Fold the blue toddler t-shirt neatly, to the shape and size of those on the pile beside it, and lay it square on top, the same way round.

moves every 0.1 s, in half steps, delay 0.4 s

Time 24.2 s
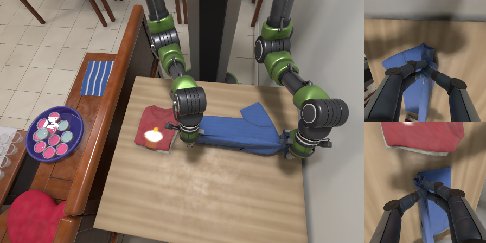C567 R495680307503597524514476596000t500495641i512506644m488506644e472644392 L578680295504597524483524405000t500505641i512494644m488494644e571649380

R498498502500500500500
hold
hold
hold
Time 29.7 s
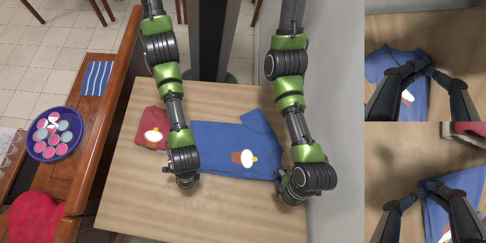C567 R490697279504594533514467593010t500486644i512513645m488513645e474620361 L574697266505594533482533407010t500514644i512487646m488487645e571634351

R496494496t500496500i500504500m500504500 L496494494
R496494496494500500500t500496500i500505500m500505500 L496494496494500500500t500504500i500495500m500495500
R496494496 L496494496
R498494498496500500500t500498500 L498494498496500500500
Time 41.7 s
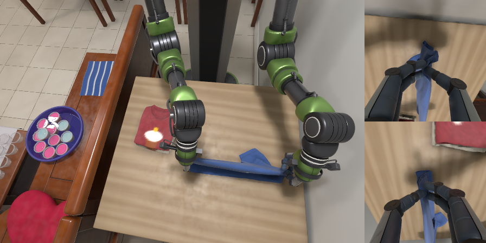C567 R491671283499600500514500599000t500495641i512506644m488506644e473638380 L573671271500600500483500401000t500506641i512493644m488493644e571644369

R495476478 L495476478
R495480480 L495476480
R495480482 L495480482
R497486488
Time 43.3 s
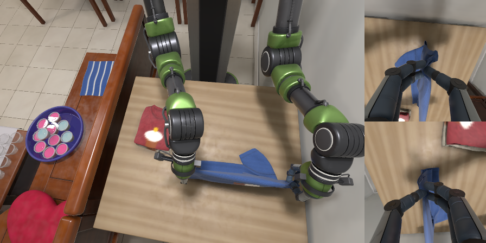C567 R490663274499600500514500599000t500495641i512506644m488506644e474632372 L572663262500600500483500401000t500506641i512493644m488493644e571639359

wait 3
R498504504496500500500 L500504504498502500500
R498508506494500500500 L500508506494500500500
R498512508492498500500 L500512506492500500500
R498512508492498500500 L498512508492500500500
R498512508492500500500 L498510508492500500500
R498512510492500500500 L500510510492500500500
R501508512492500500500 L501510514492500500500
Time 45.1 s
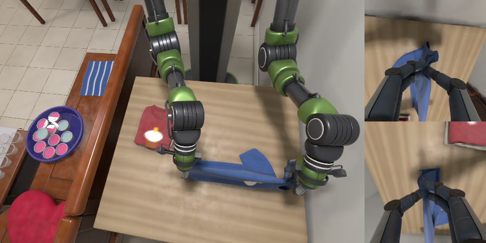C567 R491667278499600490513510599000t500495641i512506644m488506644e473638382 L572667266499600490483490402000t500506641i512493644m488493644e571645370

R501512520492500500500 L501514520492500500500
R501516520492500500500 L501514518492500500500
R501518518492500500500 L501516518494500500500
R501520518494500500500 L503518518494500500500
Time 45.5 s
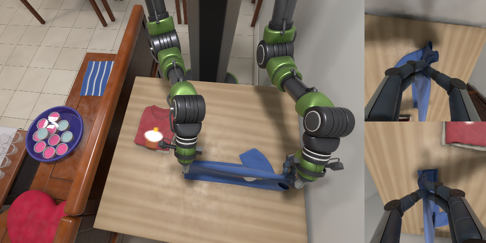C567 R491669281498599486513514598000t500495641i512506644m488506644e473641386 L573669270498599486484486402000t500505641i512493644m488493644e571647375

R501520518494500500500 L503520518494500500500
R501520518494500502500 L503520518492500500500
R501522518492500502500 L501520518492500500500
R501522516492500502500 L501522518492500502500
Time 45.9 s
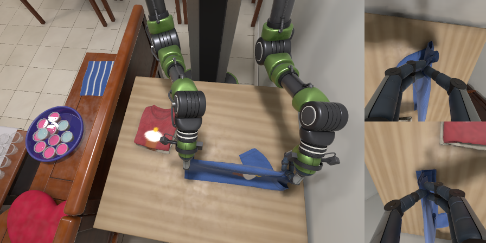C567 R491672284497598482513518598000t500495641i512506644m488506644e472644391 L573671272498598483484483403000t500505641i512493644m488493644e571649380

R501524518492500500500 L501522518492500502500
R501522518492500500500 L501522516492498502500
R501522518492500500500 L501522516492498500500
R501522518490500500500 L501522516490500500500
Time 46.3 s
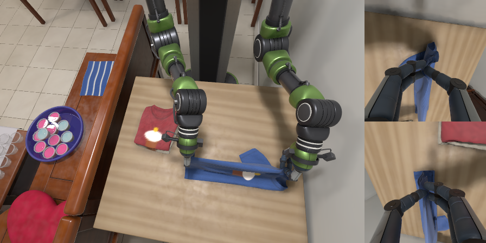C567 R492675286496598479513521597000t500495641i512506644m488506644e471646396 L574675274497598479484479404000t500505641i512493644m488493644e571650386

R501522516490500500500 L503522518490500500500
R501524518490500500500 L503524518488500501500
R501522516490500502500 L501522518490500502500
R501516512 L501516512492500500500
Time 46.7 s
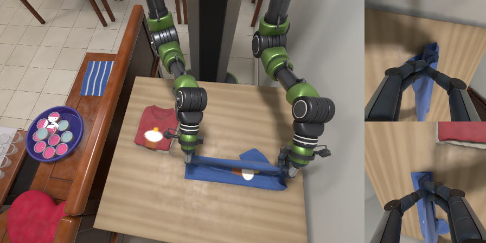C567 R492679289496596474513526596000t500495641i512506644m488506644e470648401 L574679277497597474485474405000t500505641i512493644m488493644e570652391

R500508508
R498502504498500500500
hold
hold
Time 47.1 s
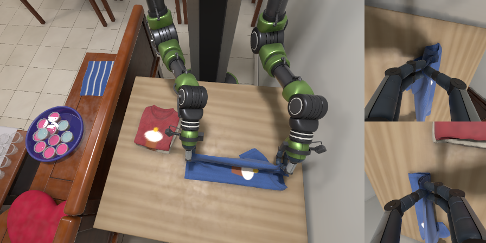C567 R492683291495595469513531594000t500495641i512506644m488506644e469649406 L574683279496595469485469406000t500505641i512493644m488493644e570653397

hold
hold
R500506506496500500500 L500506508496500500500
R501514512494500500500 L501512512494500502500
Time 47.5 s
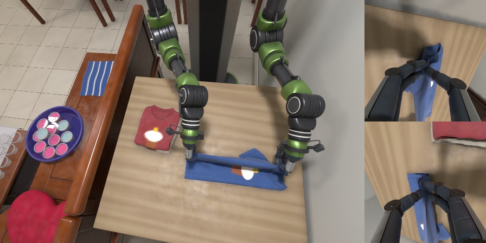C567 R492684291495595468513532594000t500495641i512506644m488506644e469650407 L574684279496595468485468407000t500505641i512493644m488493644e570653398

R501520518492500500500 L501518518492498502500
R501518520492500500500 L503518520492498502500
R501518522492500500500 L503516520
R503516520 L503516522494500500500
R503516522494500500500 L503514522494500500500
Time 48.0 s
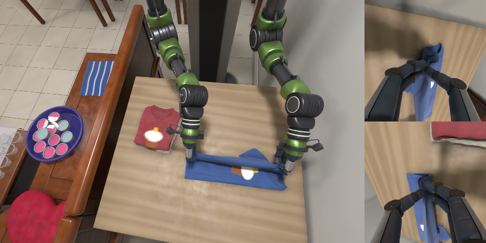C567 R493685292495594466513535593000t500495641i512506644m488506644e469650409 L574685281495594466485466407000t500505641i512493644m488493644e570653401

R503514522494500500500 L501514524494500500500
R501512524 L501512524494500500500
R501512526496500500500 L503512524
R501510524 L503512524
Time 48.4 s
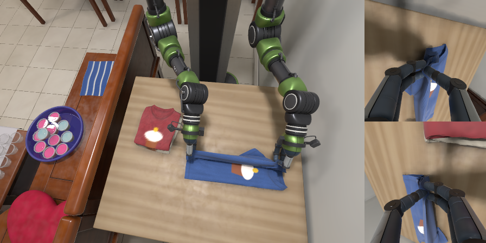C567 R493689296495592462513538591000t500495641i512506644m488506644e467651413 L575688284495592462486462409000t500505641i512493644m488493644e569653406

R503512524 L503510522498500500500
R503512522 L503512522
R503510522 L503510522
R501510522 L503510522
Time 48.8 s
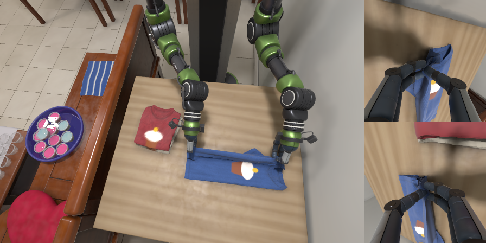C567 R493690299495591460512540591000t500495641i512506644m488506644e466652417 L575690287495592460486460409000t500505641i512493644m488493644e568653411

R501510522 L501508522
R501510520 L501508522500498500500
R501508520 L501508520
R501508520 L503508520
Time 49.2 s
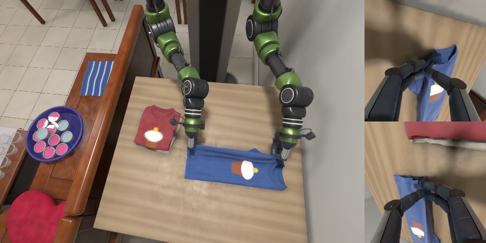C567 R494693303495591460512541591000t500495641i512506644m488506644e465653420 L576693291495591460486459410000t500505641i512493644m488493644e568653414

R501508520 L503508518
R503508518 L503508518
R503506518 L503506516
R501506516 L503506516
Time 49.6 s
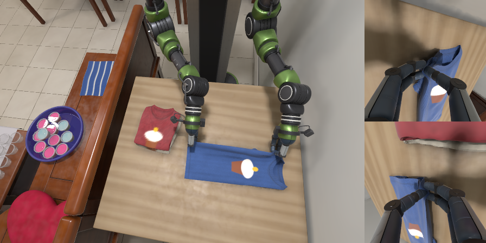C567 R494694305495591460512541591000t500495641i512506644m488506644e464653423 L576694294495591460487460410000t500505641i512493644m488493644e567653417

R501506516 L501506516
R501506516 L501506516
R501506514 L501506514
R500504510
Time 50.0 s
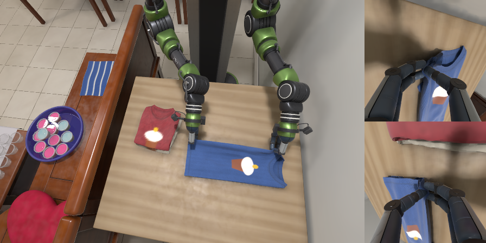C567 R495695308495591460512540591000t500495641i512506644m488506644e463653425 L577695296495591460487460409000t500505641i512493644m488493644e567653420

L500502506
L500500504
hold
hold
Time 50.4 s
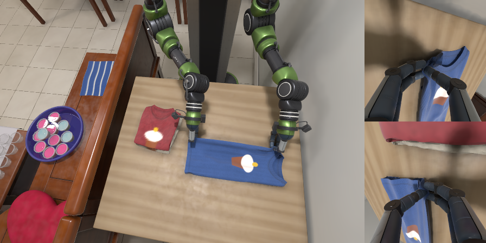C567 R495697310495591460512541591000t500495641i512506644m488506644e463653426 L577696298495591460487459410000t500505641i512493644m488493644e566652421

R500498506 L500498506
R500500508 L500498510
R501500512 L501500514
R501500512 L501500514
R501500512 L503500514
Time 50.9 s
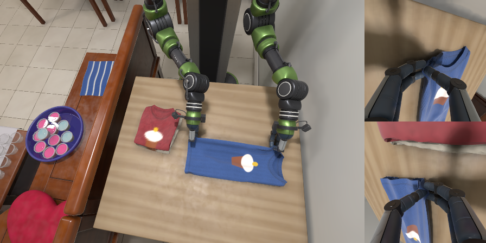C567 R495697311495591460512540591000t500495641i512506644m488506644e463653427 L577697299495591460487460409000t500505641i512493644m488493644e566652422

R501500512 L503500514
R499500512 L503500514
R499500512 L501500514
R500500510 L501500514
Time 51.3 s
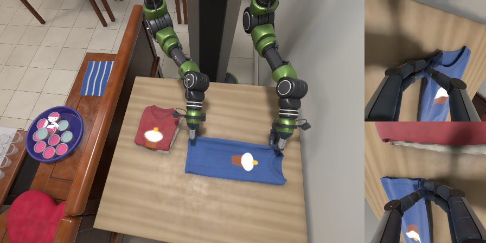C567 R495697312495591460513541591000t500495641i512506644m488506644e462653428 L577697300495591460487460410000t500505641i512493644m488493644e566652424

R500500510 L501500514
L503498512
hold
hold
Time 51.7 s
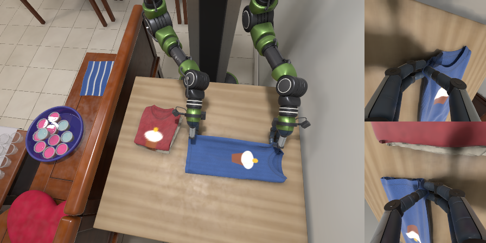C567 R495697314495591460512540591000t500495641i512506644m488506644e461653429 L577697303495591460487460409000t500505641i512493644m488493644e565652425

hold
hold
R500498502
hold
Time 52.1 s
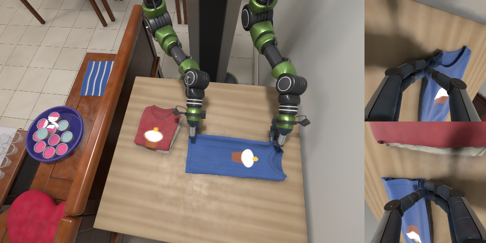C567 R495697314495591460512540591000t500495641i512506644m488506644e461653430 L578697304495591460487460409000t500505641i512493644m488493644e565651427

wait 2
R502498506t500516491i500486494m500486493 L500498504502500500500t500483490i500514493m500514493
R502496510502500500500t500505498i500496498m500495498 L500496508504500500500t500494497i500505498m500505498
R503496512504500500500t500491503i500508502m500508502 L501494512t500509503i500493502m500493502
R501494514506500500500t500488504i500510502m500510502 L501494514506500500500t500512504i500491503m500491503
R501494514506500500500t500481504i500516502m500516502 L501496516506500500500t500518504i500485502m500485502
R501494514506500500500t500491502i500507501m500507501 L501494514506500500500t500509502i500493501m500493501
R503494514506500500500t500491501i500509501m500509501 L503494514506500500500t500508500i500491500m500492500
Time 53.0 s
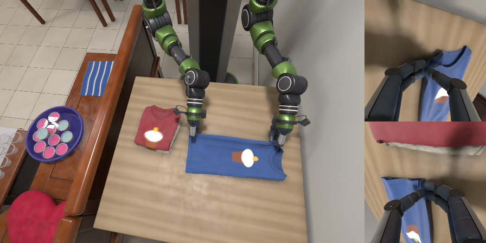C567 R496697315495592461513540591000t500494642i512508644m488508645e461653430 L578697304495592461487461409000t500507642i512492645m488492645e565651427

R501496514506500500500t500497500i500504500m500504500 L503494514506500500500t500503500i500496500m500496500
R501496514506500500500t500494500i500507500m500507500 L501496516506500500500t500506500i500493500m500493500
R501496514506500498500t500497500i500503500m500503500 L501494516506500498500t500504500i500496500m500496500
R501494514506500500500t500496500i500504500m500504500 L501494516506500498500t500505500i500496500m500496500
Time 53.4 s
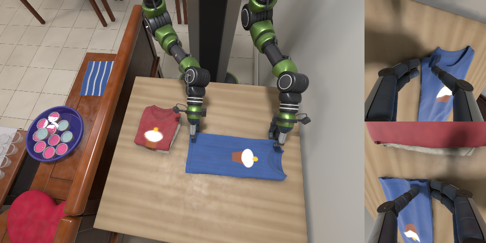C567 R496696317495593464513536592025t500478646i512520646m488520647e461653430 L578696307495593464487464408025t500522646i512480647m488480647e565651427

R501494514506500500500i500503500m500503500 L501494514506500498500
L500496510m500498500
R500496508 Li500499500
R500498504
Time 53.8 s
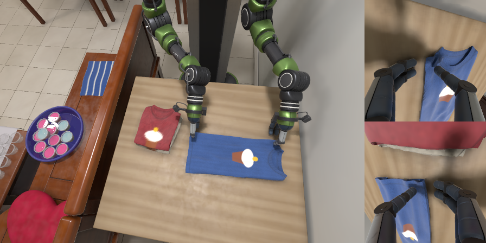C567 R496696319495594467513533593035t500473646i512526647m488526647e461653430 L578695309496595468487467406036t500528646i512474647m488474647e565651428

hold
hold
R498490502501508488500 L498488502502506490500
R498480502503514476500 L498478500503514480500
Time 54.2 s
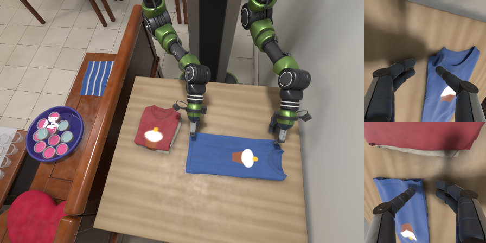C567 R496695321495595469513531594039t500471646i512528647m488528647e461653431 L578695310496595469486469406040t500529646i512472647m488472647e564651428

R496470500504522466500 L496470500505522470500
R496466500504524464500 L496468500504526466500
R496466500504526462500 L494468500504528464500
R496466502504528462500 L494466498504528462500
R496466502504528460500 L494466496506530462500
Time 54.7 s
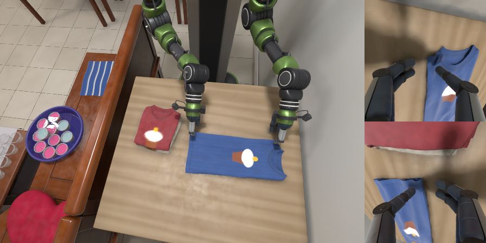C567 R496693321503595470522528593040t500471646i512528647m488528647e461653431 L578693310503596471478472406040t500529646i512472647m488472647e565651427

R494466500504530458500 L494464496506530460500
R494466500504532456500 L492466496506532460500
R494468500506534454500 L492466496506534458500
R496468500506534454500 L490466495506536456500
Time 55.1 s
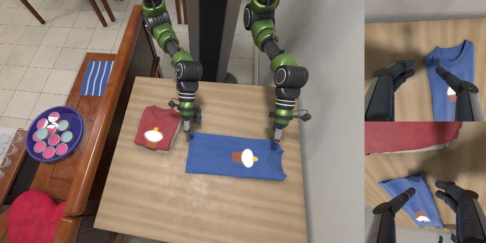C567 R496687321522593471543518588040t500471646i512528647m488528647e460653431 L578687309520594472456483412040t500530646i512472647m488472647e567652426

R494468500506536454500 L490466493506538456500
R494468500508538454500 L488468493508540456500
R494470502508540452500 L488470493508542456500
R494470502508540450500 L488470491508542454500
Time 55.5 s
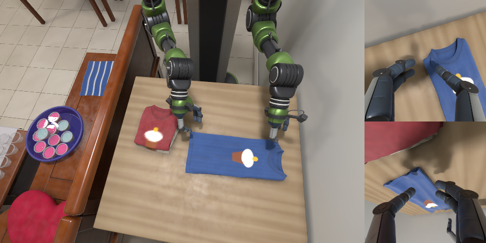C567 R496682320539586468562501579040t500471646i512528647m488528647e460653432 L577681308537588470438499422040t500530646i512472647m488472647e569652423

R494472500508542450500 L485470489508544454500
R494472500510544449500 L483472489508544454500
R494472500510544449500 L483472487510546453500
R494474500510546449500 L483476487510548453500
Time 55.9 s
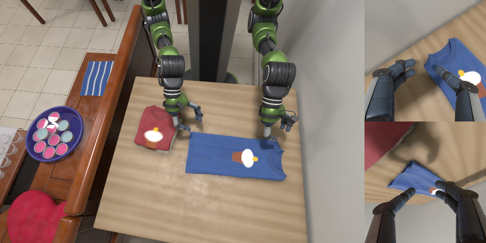C567 R495677320554575461575479563040t500471646i512528647m488528647e460653434 L575676306551578463424521439040t500530646i512472647m488472647e570652421

R494476500512546449500 L483476485510550453500
R494476500512548449500 L483478485510550451500
R496478500513548449500 L481478483512552451500
R496480500513550449500 L481480483512552453500
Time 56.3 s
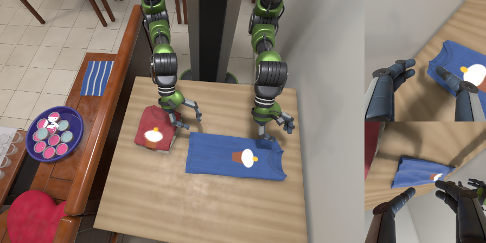C567 R495672319561562451579457544040t500471646i512528647m488528647e460653436 L573672304558567453419541458040t500530646i512472647m488472647e571653418

R496482500515552449500 L481480481514554453500
R494482500516552451500 L479484481514554453500
R496484500516552451500 L479484481516556453500
R496484498518552451500 L479486481516556455500
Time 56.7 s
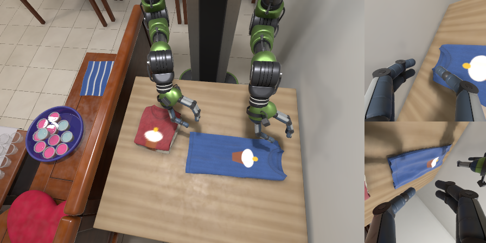C567 R494668319562548438571432519040t500471646i512528647m488528647e459653439 L570668301559554440425565485040t500530646i512472647m488472647e571653417

R496486498518554451500 L479488479516556457500
R496488498520554453500 L477490477516556457500
R496490500522554453500 L477490477518556457500
R498492500522554455500 L477492477520556457500
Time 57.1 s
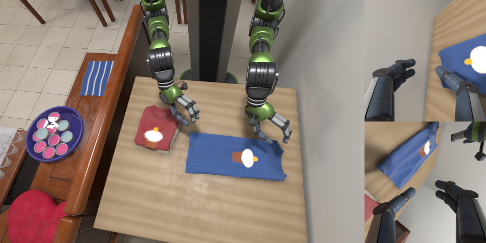C567 R493665318552537423548413490040t500471646i512528647m488528647e459653441 L566666297549544425448584515040t500530646i512472647m488472647e571653415

R496492498522554455500 L477494479520556459500
R498494498524554457500 L475496477522556459500
R498494496524552457500 L475496477522556461500
R498496498526552459500 L475498477524556461500
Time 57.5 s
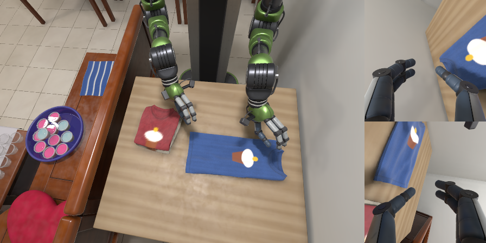C567 R492664318538535415521407471040t500471646i512528647m488528647e459653441 L563664293536542417474590534040t500530646i512472647m488472647e570653412

R496496498526552461500 L477500477524556463500
R498498498528552463500 L475500477524554465500
R498498498528550463500 L475500479524554467500
R498500496530550462500 L475502479526552467500
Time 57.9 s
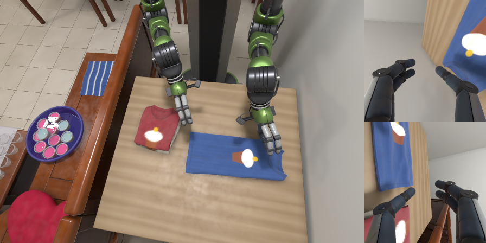C567 R491663317518542411483412455040t500471646i512528647m488528647e459653438 L558664288516548414512586550040t500530646i512472647m488472647e568653406

R496502496530548464500 L475504479526552467500
R496502496530548466500 L475506479528550467500
R496504496530546468500 L473506481528550469500
R498504498531546470500 L473508483529548471500
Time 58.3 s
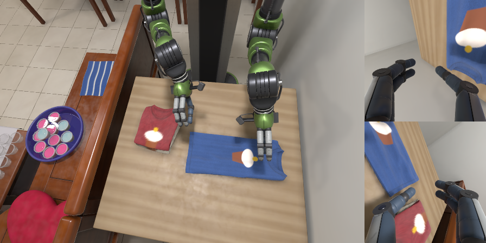C567 R490663316503554416452427452040t500471646i512528647m488528647e460653433 L553665284501558419543573553040t500530646i512472647m488472647e566653398

R498504498533544470500 L475508483529546473500
R498506498533542472500 L475510485529544475500
R496506498533540472500 L475510485529544475500
R498508498531540474500 L475512487529542475500
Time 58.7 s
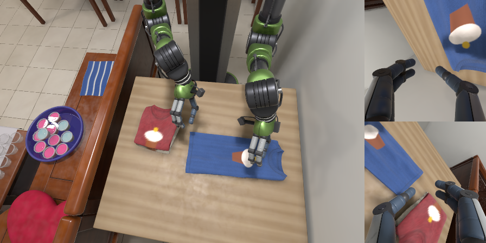C567 R489665315494566425431443455040t500471646i512528647m488528647e462653426 L549666282492570429567557548040t500530646i512472647m488472647e563651389

R498508498531538476500 L475512487529540477500
R498508498531538478500 L475512489529538479500
R498508498531536478500 L477512489529538479500
R498508498531534480500 L480512491529536481500
